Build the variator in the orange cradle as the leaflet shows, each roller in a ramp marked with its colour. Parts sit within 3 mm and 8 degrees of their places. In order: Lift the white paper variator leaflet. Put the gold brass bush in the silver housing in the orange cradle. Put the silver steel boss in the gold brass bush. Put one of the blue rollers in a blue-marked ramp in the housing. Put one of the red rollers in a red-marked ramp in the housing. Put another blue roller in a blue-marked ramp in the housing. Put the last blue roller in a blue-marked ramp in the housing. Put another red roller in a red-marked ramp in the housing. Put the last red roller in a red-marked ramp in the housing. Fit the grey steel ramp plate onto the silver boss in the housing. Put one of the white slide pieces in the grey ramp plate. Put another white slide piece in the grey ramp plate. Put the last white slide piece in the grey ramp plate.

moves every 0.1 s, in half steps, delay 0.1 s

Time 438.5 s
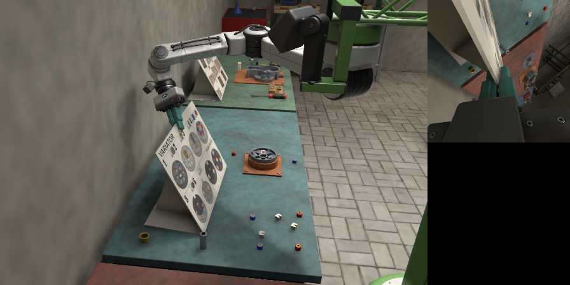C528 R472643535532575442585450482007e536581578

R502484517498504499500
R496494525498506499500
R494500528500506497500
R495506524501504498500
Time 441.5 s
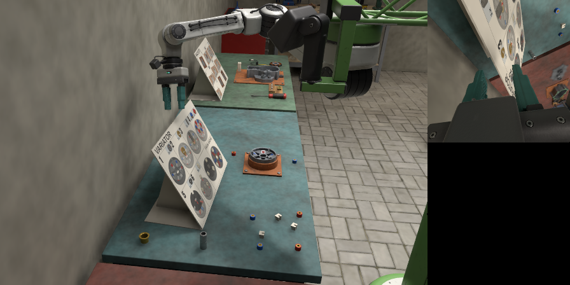C528 R468630547505594467593483466040e548562581

R516498495544504505500e502482494
R510498497528502503500e498510503
R503498500513500502500e498512503
hold
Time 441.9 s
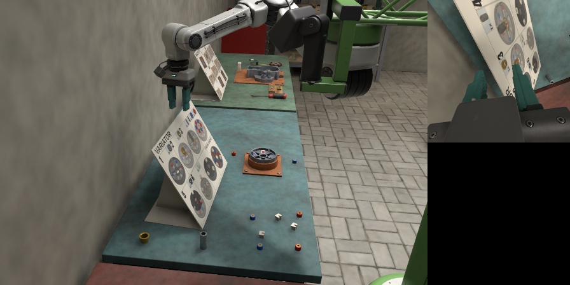C528 R471629547500600498592499460040e549555580

hold
hold
R496500485500498500506
R491500466500494500500
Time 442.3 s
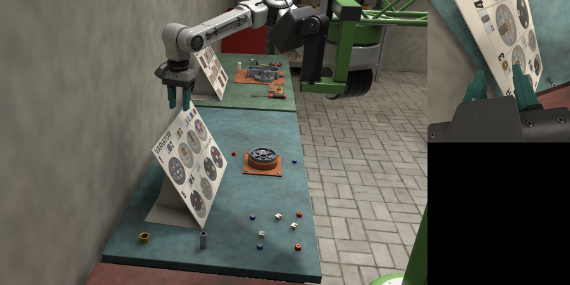C528 R471629547500600500592500460040e549555580

R481500436500488500500
R473500410500484500500e442500467
R465500386500482500500e426502455
R462500377500480500500e419502445
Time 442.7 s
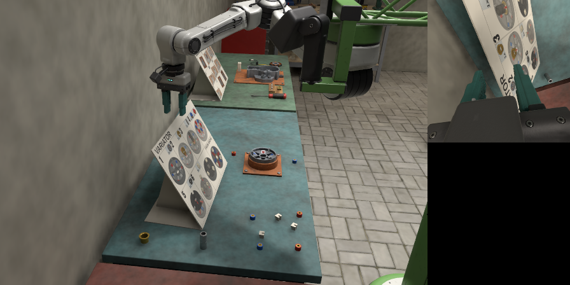C528 R467630534500600500595500468046e541556575

R460500373498478499500e416506435
R460504373500478500500e418510429
R461518371500478500500e417522423
R460534373500478500500e419530417
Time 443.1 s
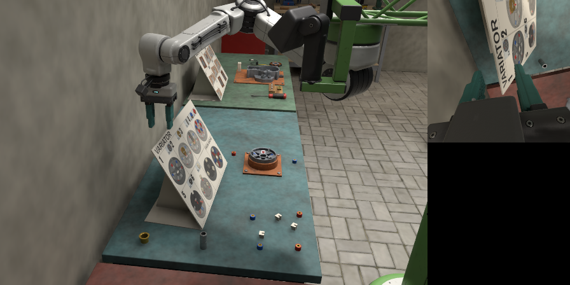C528 R459630508500600500598500482046e524557562

R461554376499480502500e423544415
R465572384499480502500e431556416
R472586407499484502500e445562429
R479592434499488502500e461562446
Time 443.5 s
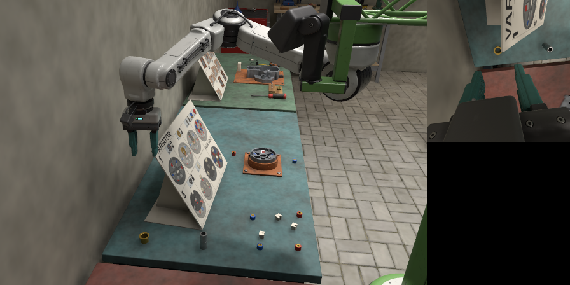C528 R452639485500600500600500496046e508566544

R488594466e475558466
R495594486e484554481
R498594499
R502590501
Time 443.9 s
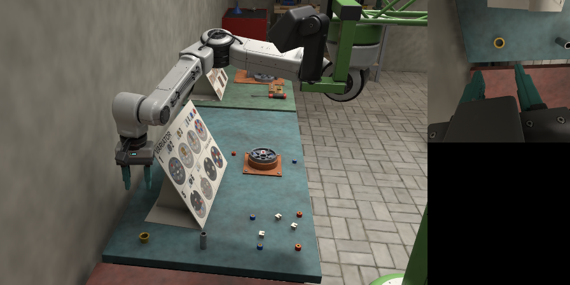C528 R448658473500600500600500503046e501578536

R502580501
R502568501
R500548500e496528489
R500528500e498512493
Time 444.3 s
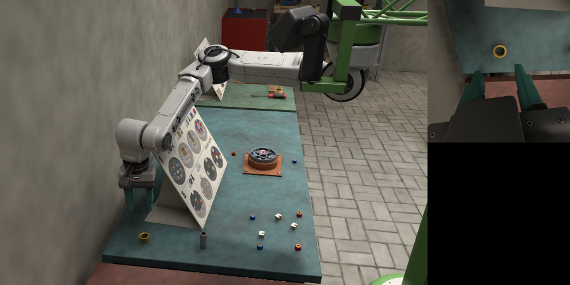C528 R448678472500600500600500503046e501589534

R500510500
hold
hold
hold
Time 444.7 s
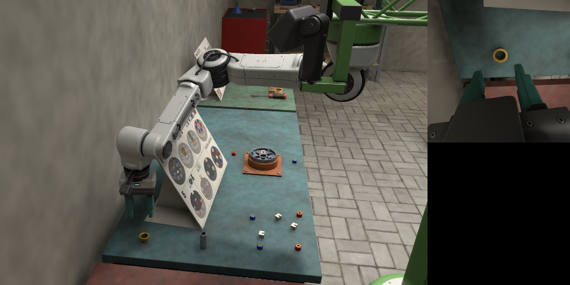C528 R448682472500600500600500503046e500591533

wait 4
R504504498
R507512498
R507528498
R503540500
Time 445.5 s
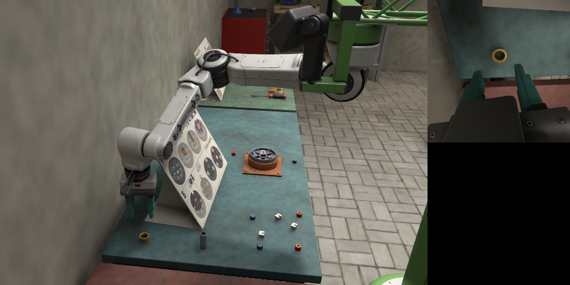C528 R449683472500600500600500503046e500592533

R501554498
R500562500e498536483
R502560501
R500546500
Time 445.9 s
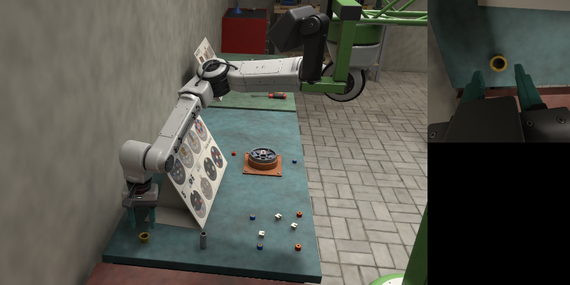C528 R449693472500600500600500503046e500599531

R500532500
R501520498
R500510500
hold
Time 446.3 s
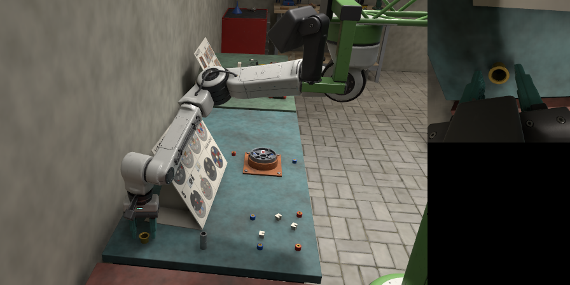C528 R449701472500600500600500503046e501604529

hold
R502498501500498500460
R502498501500498500460
R500500500500500500460
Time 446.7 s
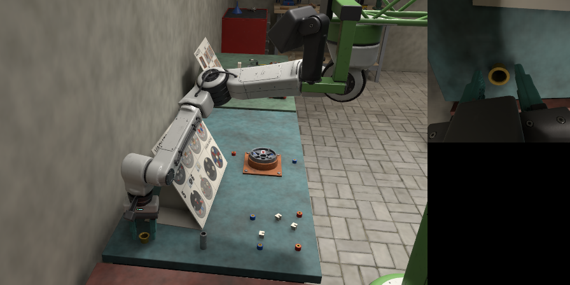C528 R449702472500600500600500503046e501604529

R500500500
hold
R500498500500500500463
hold
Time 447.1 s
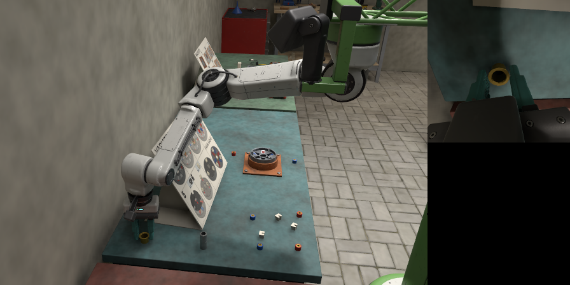C528 R449702472500600500600500503030e501604529

hold
hold
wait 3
R502486501
R502468501
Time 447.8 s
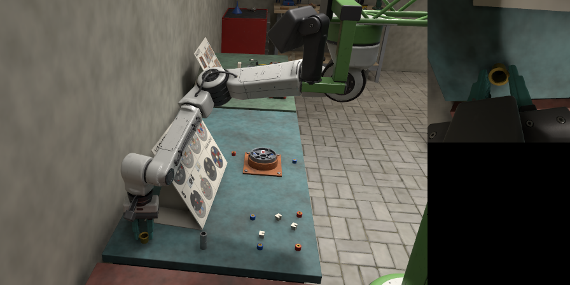C528 R449701472500600500600500503030e501604529

R500440500e498456513
R498418499e494444511
R500402500e498438516
R502398501501500498500e502434517
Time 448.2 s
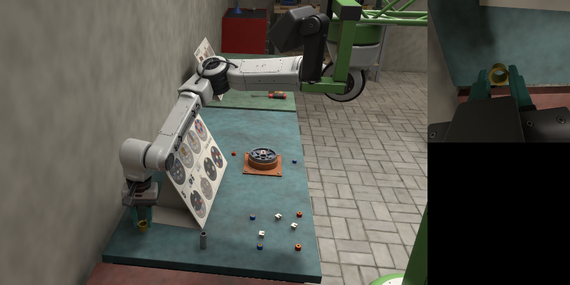C528 R449688472500600500600500503030e500596532

R502396501
R500394500
R500398500e507440510
R498396499e508436506
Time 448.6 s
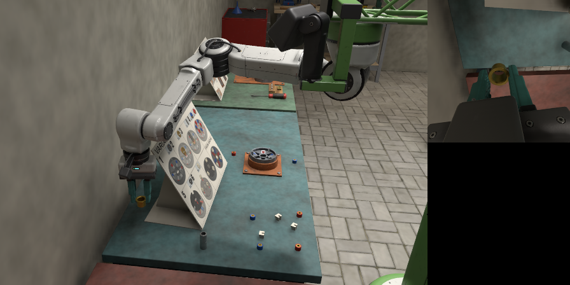C528 R449666472500600500600500503030e501583535

R501396498e509438504
R500396500e510440503
R502396501e512444501
R505398504500502500500e517446508
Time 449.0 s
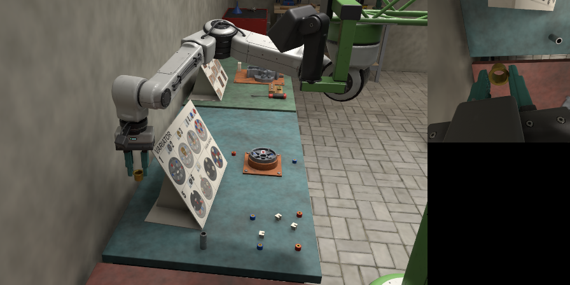C528 R449644472500600500600500503030e503570537

R518408519500506500500e524446521
R534422538500510500500e536446539
R553448562501516498500e551454563
R569472581500520497500e565462581
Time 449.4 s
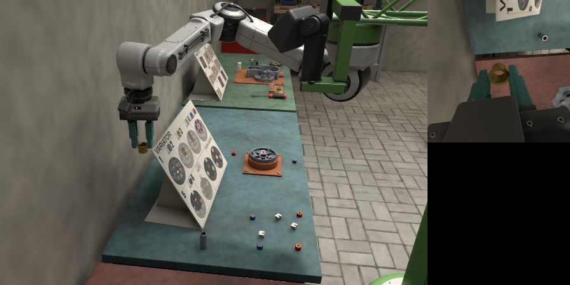C528 R454626478499600500600501498030e508558541

R581490593498524499500
R585498596500526500500
R585500596501526498500e589490589
R586502599501526498500e593510589
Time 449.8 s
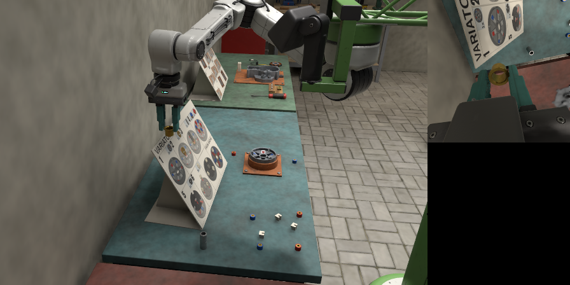C528 R471624497499600500598501481030e524551559

R586500599500526500500e606482572
R584500598498526499500e620444547
R585498596500526497500e624432531
R586500599501526498500e624456531
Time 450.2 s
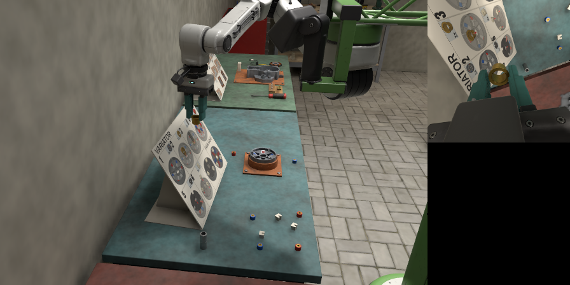C528 R488624518500600500593500462030e546546574

R584500598500524500500e628484536
R585500596500524500500e630512540
R585500596500526500500e630544543
R584500598501526498500e633546532
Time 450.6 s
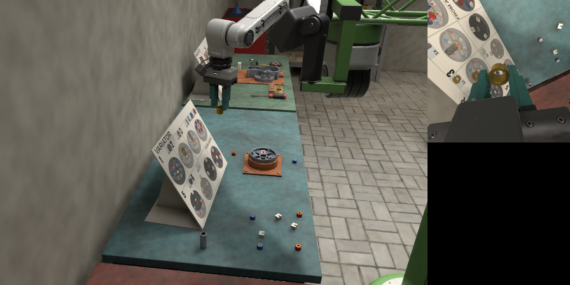C528 R507624538500600500584500446030e574542582

R584500598501526498500
R585498596501526498500
R584498598500526500500
R584500598500524500500
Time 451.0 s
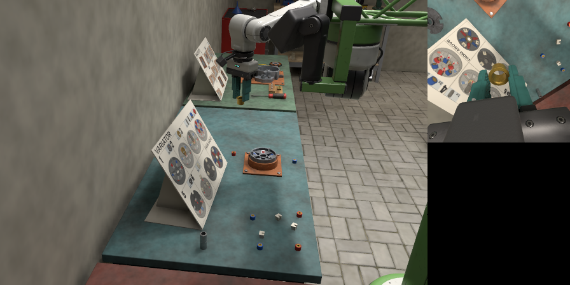C528 R522624556500600500574500433030e602549585

R584504598501524498500e606510469
R582508594501526498500e592510467
R573522582501522498500e572518474
R560538567500518500500e555528483
